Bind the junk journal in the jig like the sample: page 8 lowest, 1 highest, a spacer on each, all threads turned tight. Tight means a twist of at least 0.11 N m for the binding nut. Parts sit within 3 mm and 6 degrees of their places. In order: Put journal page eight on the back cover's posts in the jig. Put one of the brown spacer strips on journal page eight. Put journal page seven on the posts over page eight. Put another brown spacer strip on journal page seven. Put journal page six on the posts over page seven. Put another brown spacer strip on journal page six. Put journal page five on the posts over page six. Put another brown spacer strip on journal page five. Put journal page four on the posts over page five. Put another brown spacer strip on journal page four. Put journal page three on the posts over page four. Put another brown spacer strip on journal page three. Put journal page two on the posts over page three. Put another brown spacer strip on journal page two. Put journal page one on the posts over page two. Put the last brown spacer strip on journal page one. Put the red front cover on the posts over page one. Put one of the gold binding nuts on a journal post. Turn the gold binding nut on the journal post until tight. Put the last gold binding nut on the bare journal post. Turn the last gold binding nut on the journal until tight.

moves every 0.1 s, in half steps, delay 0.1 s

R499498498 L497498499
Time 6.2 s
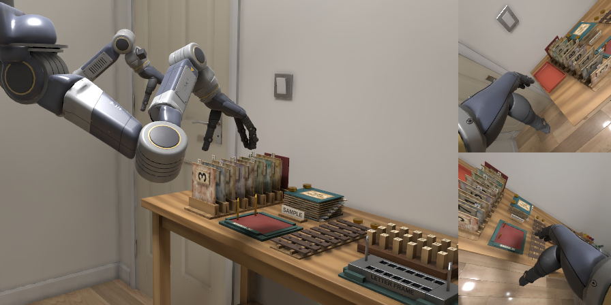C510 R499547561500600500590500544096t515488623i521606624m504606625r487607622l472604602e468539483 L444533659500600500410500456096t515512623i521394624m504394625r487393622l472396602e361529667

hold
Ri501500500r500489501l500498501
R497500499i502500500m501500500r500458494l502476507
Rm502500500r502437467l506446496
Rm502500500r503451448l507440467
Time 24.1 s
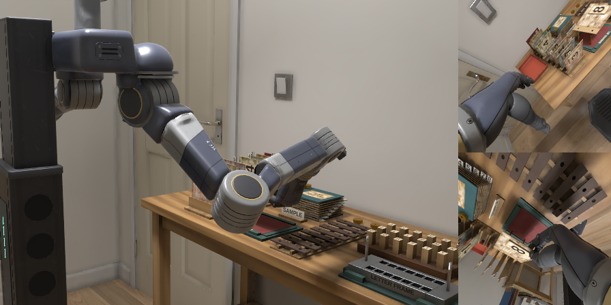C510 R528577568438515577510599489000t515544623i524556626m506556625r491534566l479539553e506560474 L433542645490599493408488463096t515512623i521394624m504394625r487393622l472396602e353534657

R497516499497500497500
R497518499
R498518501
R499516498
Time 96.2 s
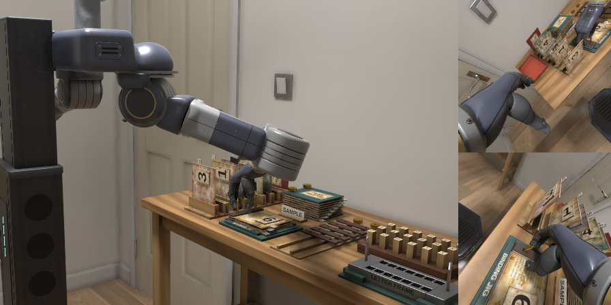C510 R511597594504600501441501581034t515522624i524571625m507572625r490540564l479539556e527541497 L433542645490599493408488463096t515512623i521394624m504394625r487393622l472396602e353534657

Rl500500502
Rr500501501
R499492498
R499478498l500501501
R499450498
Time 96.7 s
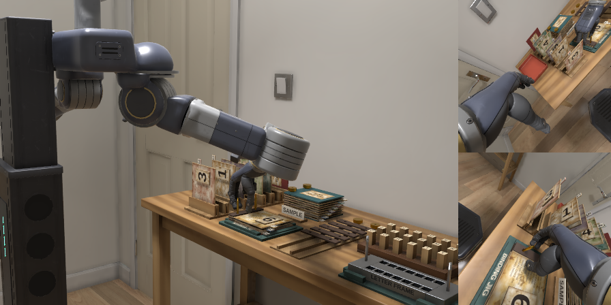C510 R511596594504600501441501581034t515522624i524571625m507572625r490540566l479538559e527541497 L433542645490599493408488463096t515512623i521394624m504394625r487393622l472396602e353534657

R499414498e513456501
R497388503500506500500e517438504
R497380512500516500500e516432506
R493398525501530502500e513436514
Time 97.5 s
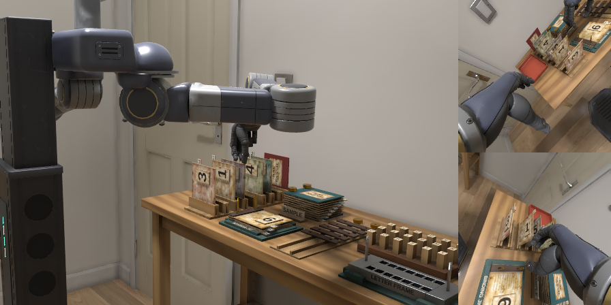C510 R509563605503600500482501598034t515522624i524571625m507572625r490541566l478539560e532515504 L433542645490599493408488463096t515512623i521394624m504394625r487393622l472396602e353534657

R489498550503558501500
R489500550502558504500
R489500550502558504500
R489498550503558501500e489472583
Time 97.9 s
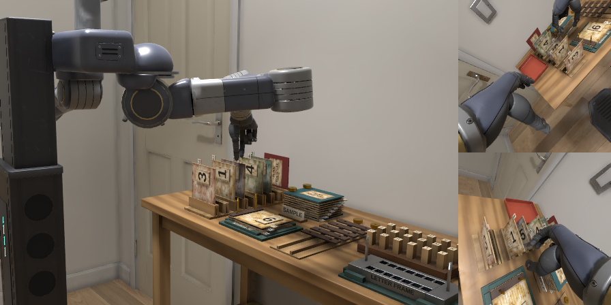C510 R507563615502600499519500598034t515522624i524571625m507572625r490541566l478539560e532509515 L433542645490599493408488463096t515512623i521394624m504394625r487393622l472396602e353534657

R488498549503558501500e482476590
R488498549501558502500e476484593
R488498549501558502500e470490593
R489498541501550502500
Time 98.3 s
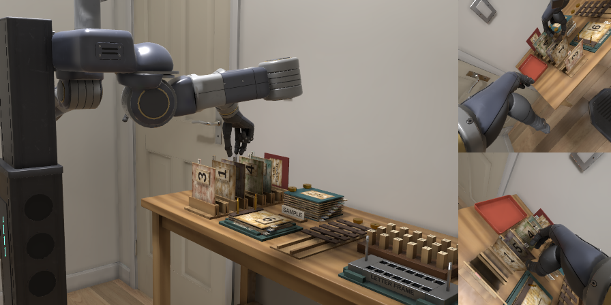C510 R504563627500600500559500580034t515522624i524571625m507572625r490541566l478539560e528505534 L433542645490599493408488463096t515512623i521394624m504394625r487393622l472396602e353534657

R493498529500536500500
R497496514502522499500
R499496503
hold
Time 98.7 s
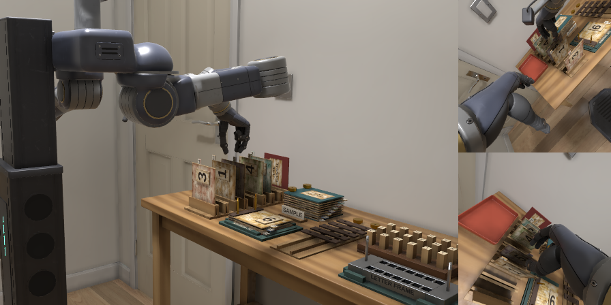C510 R503562633500600500577500564034t515522624i524571625m507572625r490541566l478539560e523504547 L433542645490599493408488463096t515512623i521394624m504394625r487393622l472396602e353534657

hold
hold
hold
R499508498t500508500i500492500m500495500
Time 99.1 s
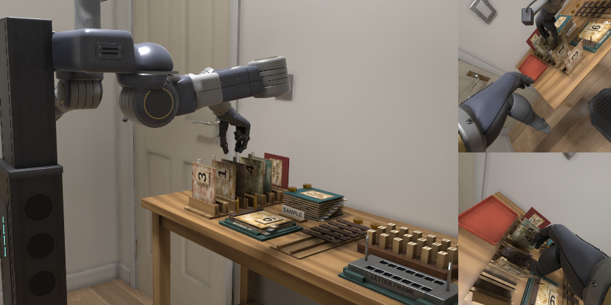C510 R503562633500600500577500564034t515522624i524571625m507572625r490541566l478539560e523504547 L433542645490599493408488463096t515512623i521394624m504394625r487393622l472396602e353534657

R498520496t500510500i500490500
R498536496t500504500i500495500m500495500
R498550496t500503500i500496500m500495500e500524506
R499542498t500500501i500499500m500497500e499516507
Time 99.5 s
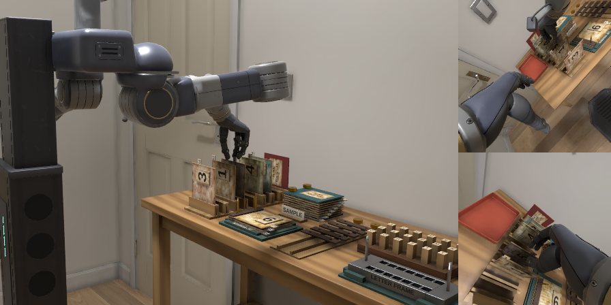C510 R503570633500600500577500564020t515530624i524563626m507565625r490541566l478539560e523508548 L433542645490599493408488463096t515512623i521394624m504394625r487393622l472396602e353534657

R499526498t500503499i499497499m500499499l500500499
Rt500502500i500499500m500498500l501500500
Rt500504499i500498500m500498500
R500498496t500507498i499496499m500496499r500500498l500500498
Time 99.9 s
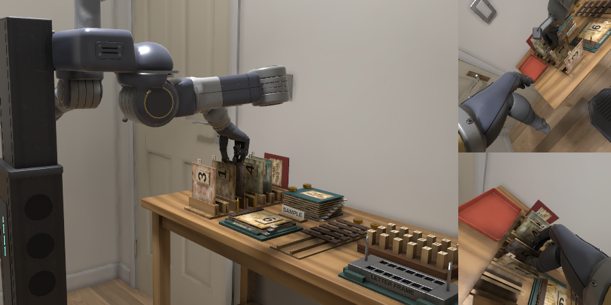C510 R503573633500600500577500564015t515532624i524561625m507563625r490541566l479539559e523509549 L433542645490599493408488463096t515512623i521394624m504394625r487393622l472396602e353534657

Rt500501500i500499500m500499500r500499500l499500500
Rt500497501i500502500r500500501l500500501
hold
hold
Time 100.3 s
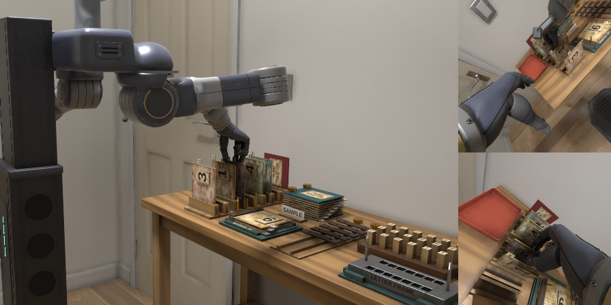C510 R503573633500600500577500564012t515533624i524560625m507561625r490540566l478539559e523509548 L433542645490599493408488463096t515512623i521394624m504394625r487393622l472396602e353534657

hold
R500500496
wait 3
Rt500505500i500496500m500495500
hold
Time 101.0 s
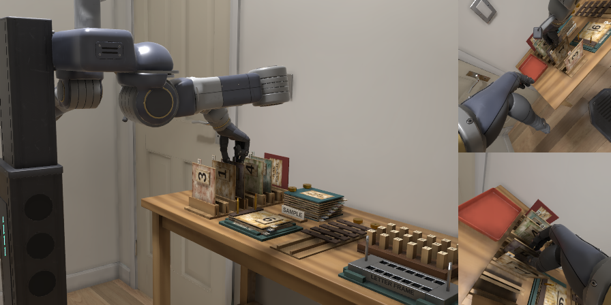C510 R503574633500600500577500564014t515532624i524561625m507561625r490540566l479539560e523509548 L433542645490599493408488463096t515512623i521394624m504394625r487393622l472396602e353534657

Rt500505500i500496500m500495500
Rt500504500i500496500m500495500
Rt500504500i500496500m500499500
Rt500499500
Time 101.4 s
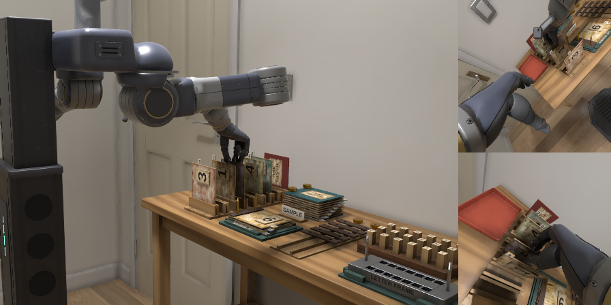C510 R503573633500600500577500564004t515537625i524556625m507556626r490540566l479539560e523509548 L433542645490599493408488463096t515512623i521394624m504394625r487393622l472396602e353534657

Rt501511496i499496498m499493497r500500498l500500499
Rt502523490i498491496m499488494r500500497l500500497
Rt504531485i497486493m499484491r500500497l501500497
Rt504529486r500500497l501501497
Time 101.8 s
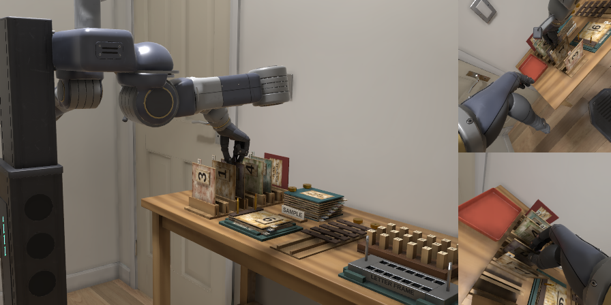C510 R503574633500600500577500564000t515540624i524555625m506555625r490540564l479539558e523509548 L433542645490599493408488463096t515512623i521394624m504394625r487393622l472396602e353534657

Rr500500497
Rr500500497l500500498
Rr500500497l500500498
hold
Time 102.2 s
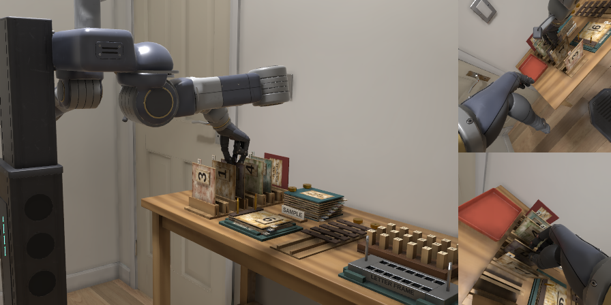C510 R503573633500600500577500564000t515542623i524554625m501554625r490540561l479540555e523509548 L433542645490599493408488463096t515512623i521394624m504394625r487393622l472396602e353534657

Rt503524488i496486493m504483490r500501497l500501498
Rt503520491r500497502
Rr500498503
Rt502520491r500498503
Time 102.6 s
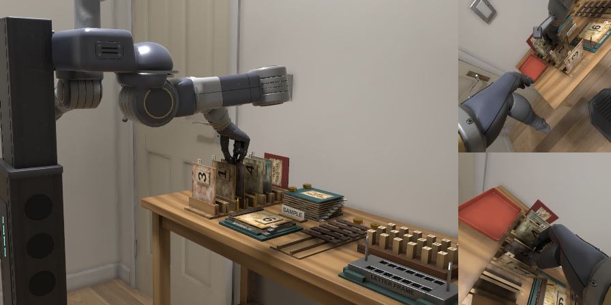C510 R503573633500600500577500564000t516543623i523555625m506555625r490539560l479541553e523509548 L433542645490599493408488463096t515512623i521394624m504394625r487393622l472396602e353534657

Ri497486494r500498503
hold
R499500498500500500500r500498502
hold
hold
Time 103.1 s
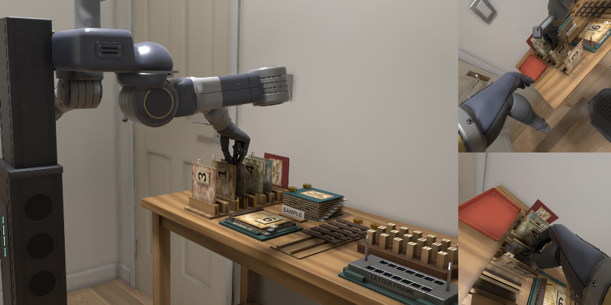C510 R503573633500600500577500564000t516542623i523554625m506554625r491536564l479541553e523509548 L433542645490599493408488463096t515512623i521394624m504394625r487393622l472396602e353534657

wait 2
R498496496
R498486496
R497464499
R497438497
R501424493e498460490
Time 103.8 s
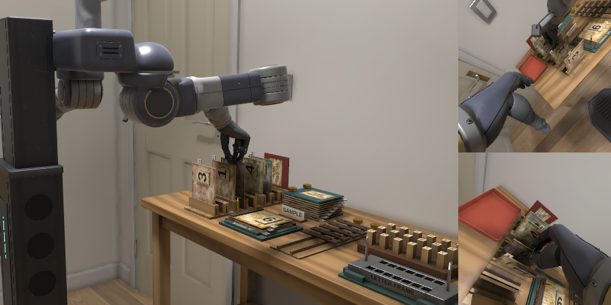C510 R503570633500600500577500564000t516542623i523554625m506554625r491535564l479541553e523508548 L433542645490599492408488463096t515512623i521394624m504394625r487393622l472396602e353534657

R510422487e501460482
R528436464e513468458
R549456440e524478429
R564478421e530492407
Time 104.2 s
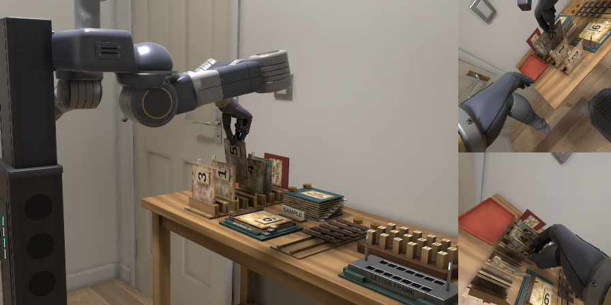C510 R507554628500600500577500564000t516541623i523554625m506552625r491535564l479541553e526499538 L433542645490599492408488463096t515512623i521394624m504394625r487393622l472396602e353534657

R570492409499502503500e527498395
R574498408501510513500e522510388
R576498407503518523500e514524390
R575500405503526533500e506530391
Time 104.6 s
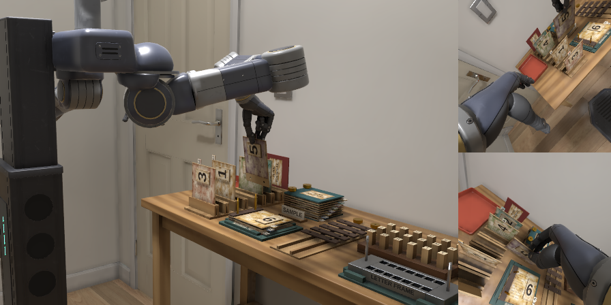C510 R521552611496600501579503561000t516541623i523554625m506552625r491535564l479541553e530499520 L433542645490599493408488463096t515512623i521394624m504394625r487393622l472396602e353534657

R572502404503534542500e498532397
R566500400504536546500e490536404
R555500403504536546500e486540415
R535502422504536546500e487530443
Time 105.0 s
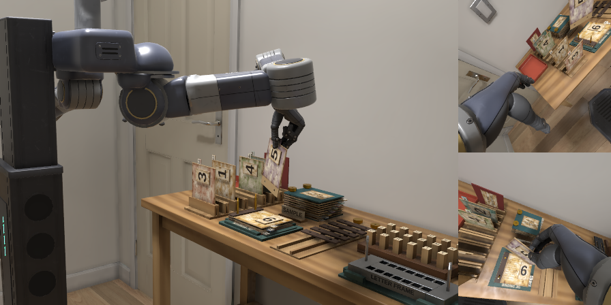C510 R536552590467594508587526542000t516541623i523554625m506552625r491535564l479541553e530507496 L433542645490599493408488463096t515512623i521394624m504394625r487393622l472396602e353534657

R514504446502536547500
R497504467502536547500
R488504477503536544500
R485504480503536544500
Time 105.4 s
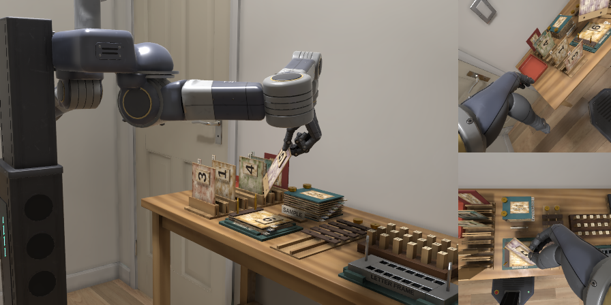C510 R539552578438574526579560517000t516541623i523554625m506552625r491535564l479541553e527515484 L433542645490599493408488463096t515512623i521394624m504394625r487393622l472396602e353534657

R483504479504536546500
R483510479504536546500
R483518479504536546500e483536470
R484532483504536546500
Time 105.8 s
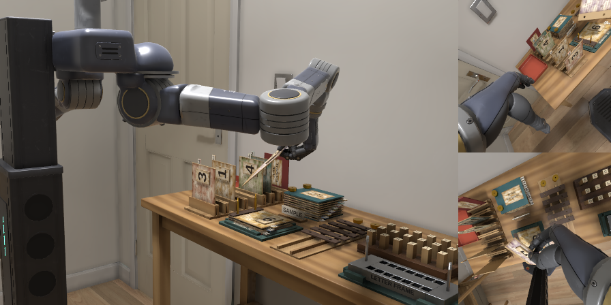C510 R535553574427549548555583500000t516541623i523554625m506552625r491535564l479541553e524523478 L433542645490599493408488463096t515512623i521394624m504394625r487393622l472396602e353534657

R487544486504536546500
R492552491504536546500
R495554493503534542500
R496554495502524532500
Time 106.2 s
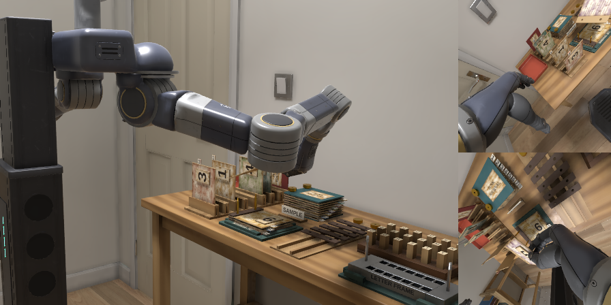C510 R533561572430524567526596492000t516541623i523554625m506552625r491535564l479541553e520533474 L433542645490599493408488463096t515512623i521394624m504394625r487393622l472396602e353534657

R497550497502516521500e482536494
R497548499500508511500e488524498
R499542498e494518502
R499528498
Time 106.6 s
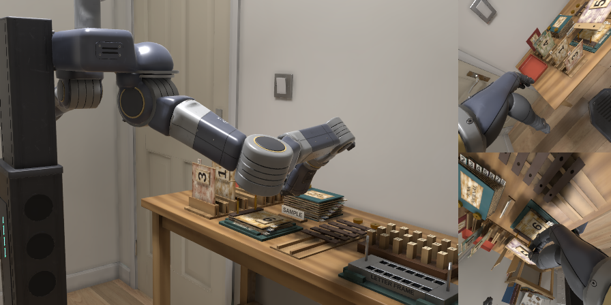C510 R533572572436511576507599491000t516541623i523554625m506552625r491535564l479541553e516542473 L433542645490599493408488463096t515512623i521394624m504394625r487393622l472396602e353534657

R497514499
R497506499
hold
hold
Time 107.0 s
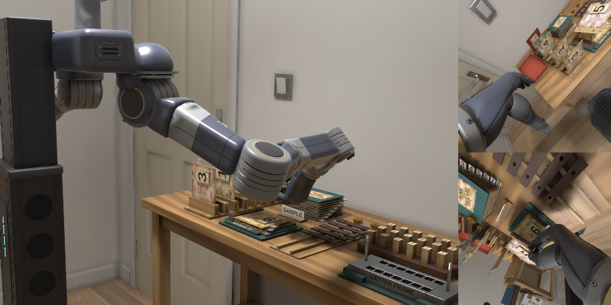C510 R533576572436511576507599491000t516541623i523554625m506552625r491535564l479541553e515544473 L433542645490599493408488463096t515512623i521394624m504394625r487393622l472396602e353534657

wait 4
R498498501
hold
hold
hold
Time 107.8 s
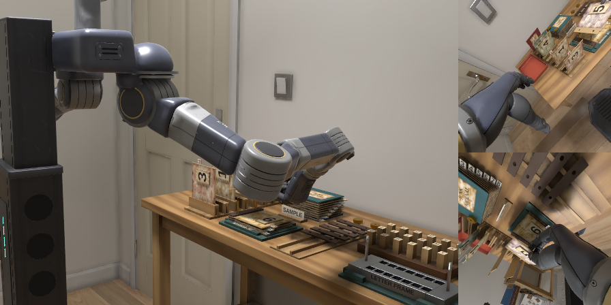C510 R533576573436511576507599491000t516541623i523554625m506552625r491535564l479541553e515544473 L433542645490599493408488463096t515512623i521394624m504394625r487393622l472396602e353534657

R497502499504502498500
R497508497509502496500
R498512496513502495500
R497514499513502495500
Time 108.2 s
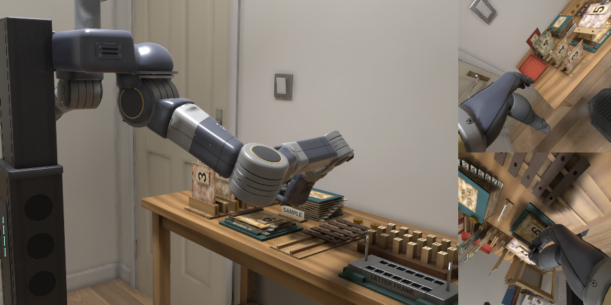C510 R533577572437509577509600496000t516541623i523554625m506552625r491535564l479541553e514546472 L433542645490599493408488463096t515512623i521394624m504394625r487393622l472396602e353534657

R497516499511502495500
R497516499507502495500
R497514499503500497500
R497512499502500499500
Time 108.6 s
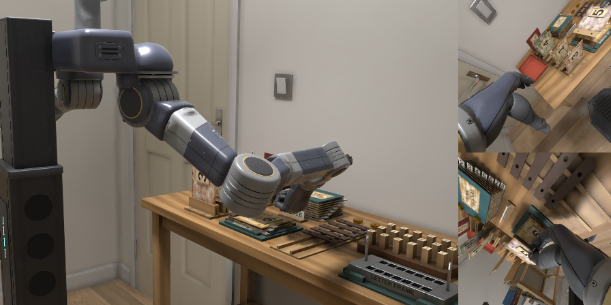C510 R533581572439506579512599502000t516541623i523554625m506552625r491535564l479541553e510551471 L433542645490599493408488463096t515512623i521394624m504394625r487393622l472396602e353534657

R497512499
R499510498
R499508498
R497508499
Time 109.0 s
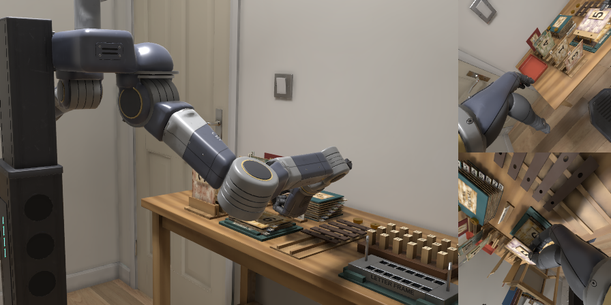C510 R533584572439505579512599503000t516541623i523554625m506552625r491535564l479541553e509553471 L433542645490599493408488463096t515512623i521394624m504394625r487393622l472396602e353534657

R497508499
R499508498
R500508500
R498510501
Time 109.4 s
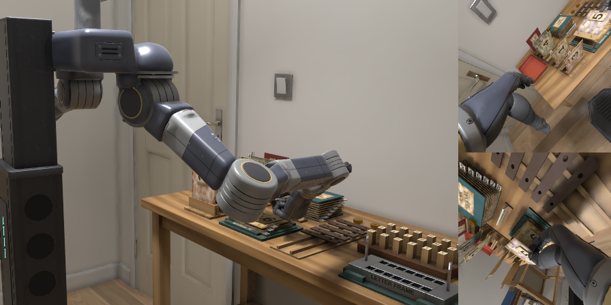C510 R533586572439505579512599503000t516541623i523554625m506552625r491535564l479541553e509554472 L433542645490599493408488463096t515512623i521394624m504394625r487393622l472396602e353534657

R497510499499500498500
R497508499496500495500
R497510499492500492500e508488499
R498514501492500492500e508486499
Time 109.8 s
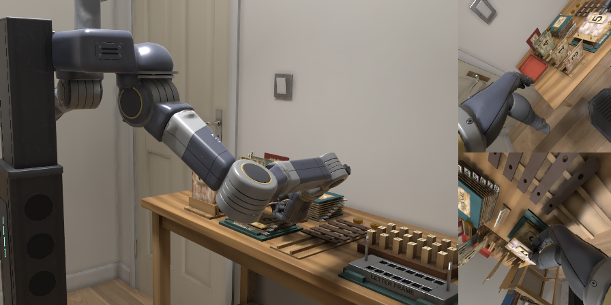C510 R533588573439509579514599500000t516541623i523554625m506552625r491535564l479541553e508554472 L433542645490599493408488463096t515512623i521394624m504394625r487393622l472396602e353534657

R498512501493500494500e505492502
R498506501
R497502499497500499500
hold
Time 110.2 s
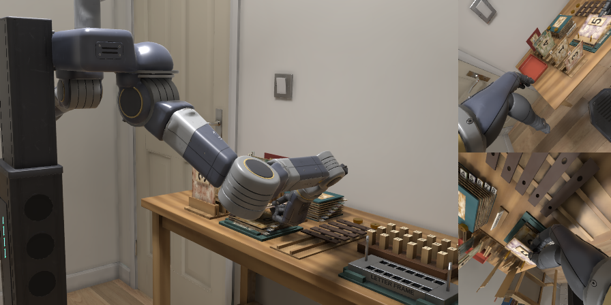C510 R533591573439514578518598496000t516541623i523554625m506552624r491535564l479541553e509552472 L433542645490599493408488463096t515512623i521394624m504394625r487393622l472396602e353534657

hold
Rt500511496i499493497m499492496r500499501
R499500498499500498500t501500500i500499500m500499500r500500501
R499498498496500495500t500499500i500502500m500501500r500500499
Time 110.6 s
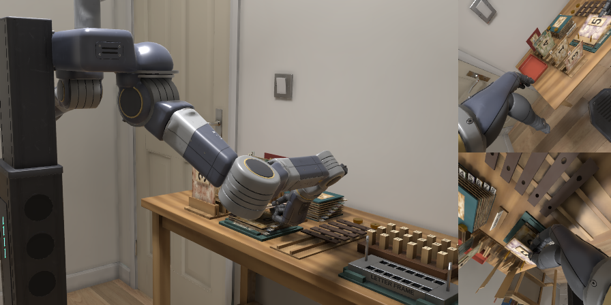C510 R533591573439515578518598496000t516540624i524554625m506553625r491535565l479541553e510552472 L433542645490599493408488463096t515512623i521394624m504394625r487393622l472396602e353534657

R497496499492500492500t500498500i500503500m500503500r500501499
R497496499486500488500t500497499i500504499m500504499
R499496498483500485500t499492500i500508500m500509500r500501501l500500502
R506496493483500485500t499488500i500512500m500513500r500502500l500499504
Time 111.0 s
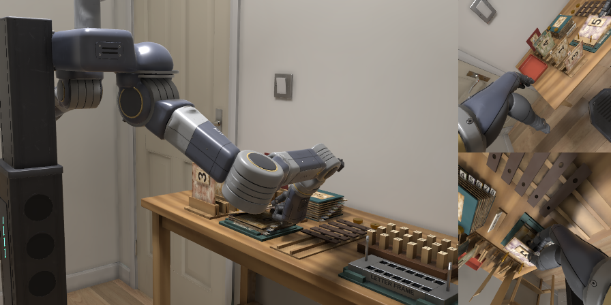C510 R533591573441527576526595486009t516536623i524560624m506558625r491536564l479541553e512548471 L433542645490599493408488463096t515512623i521394624m504394625r487393622l472396602e353534657

R510498487485500489500t499490501i500509501r500502500
R514502481491500493500t499494501i500505501r500502500l500500503
R517500478497498493500l500500502
R519488479496488486500t500499500r499502502l500499503e509476496
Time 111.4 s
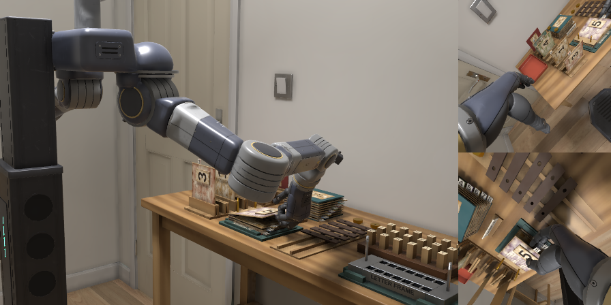C510 R536591570443536573532592479029t515526624i524570626m506569625r491538564l479540557e513544471 L433542645490599493408488463096t515512623i521394624m504394625r487393622l472396602e353534657

R520474485495478478500i500499500
R519464490496470469500r500501501
R522462491495464463500r500501500
R522474491494460459500
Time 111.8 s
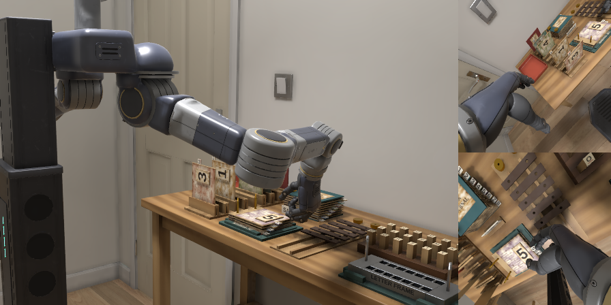C510 R540586566439550561553584484029t515525624i524569626m506569625r490540566l478539560e516538471 L433542645490599493408488463096t515512623i521394624m504394625r487393622l472396602e353534657

R522488491492460460500
R522492491494462459500e510468502
R519494490494462459500
R519496490494462459500
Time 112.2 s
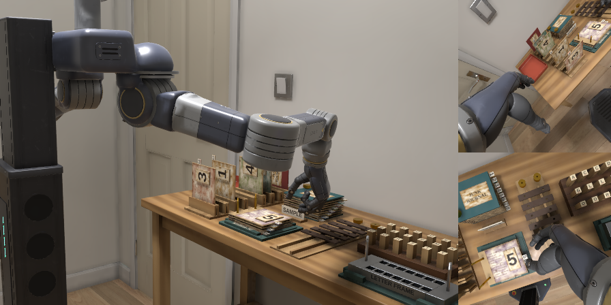C510 R546584563443572539578562501029t515525624i524569626m506569625r490540566l478539560e519531472 L433542645490599493408488463096t515512623i521394624m504394625r487393622l472396602e353534657

R519496490494462459500
R519496488494462459500
R519496488494462461500
R517496489493462462500e496482491
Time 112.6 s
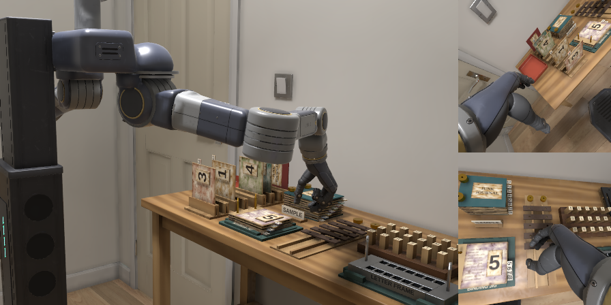C510 R551584560459589520590536524029t515525624i524569626m506569625r490540566l478539560e518528470 L433542645490599493408488463096t515512623i521394624m504394625r487393622l472396602e353534657

R517498489492462460500
R517500489494462459500
R517508489494462461500
R515534489494466466500
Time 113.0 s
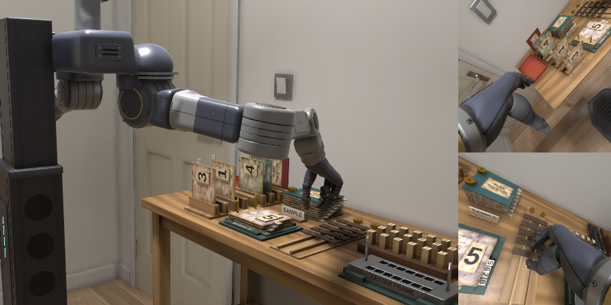C510 R556584558484599506586511549029t515525624i524569626m506569625r490540566l478539560e516525467 L433542645490599493408488463096t515512623i521394624m504394625r487393622l472396602e353534658

R511556491496472471500e484528487
R504552494499484481500
R500536496499494492500
R499518498
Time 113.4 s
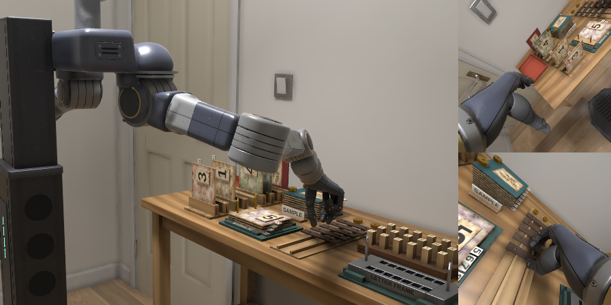C510 R559595556502600502577497563029t515525624i524569626m506569625r490540566l478539560e513530464 L433542644490599493408488463096t515512623i521394624m504394625r487393622l472396602e353534657

R499504498500500500500
hold
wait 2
R497504499
R497510499
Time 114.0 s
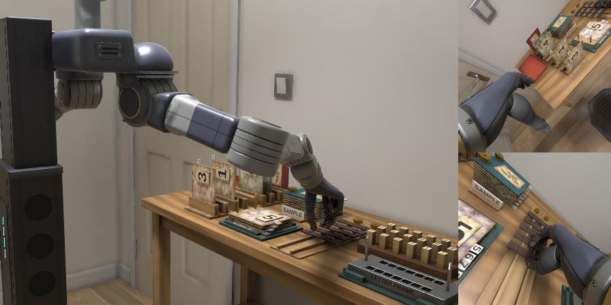C510 R559596556502600502577497564029t515525624i524569626m506569625r490540566l478539560e513532464 L433542645490599493408488463096t515512623i521394624m504394625r487393622l472396602e353534657

R498516501
R498520501
R497520499
R497518497
